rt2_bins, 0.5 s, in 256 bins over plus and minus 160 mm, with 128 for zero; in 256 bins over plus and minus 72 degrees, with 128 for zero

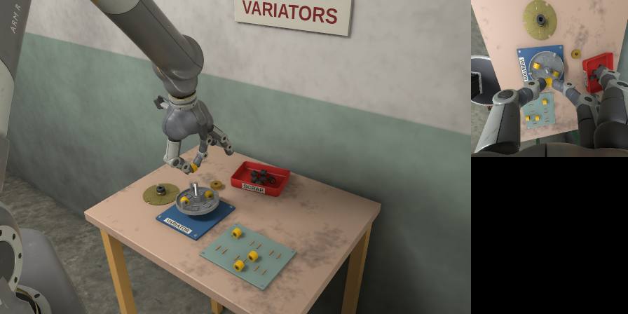R 534 385 163, 12 15 -98, 98 13 15, 9, tips 0 -18 175, 30 95 176, 0 14 177, -30 97 175. Camera 127 -366 665, 50 70 -50, 80 -59 -3

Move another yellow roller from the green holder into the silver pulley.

0 126 154 70 129 128 127 255 128 128 128 128 128 128 128 128 128 128 127 128
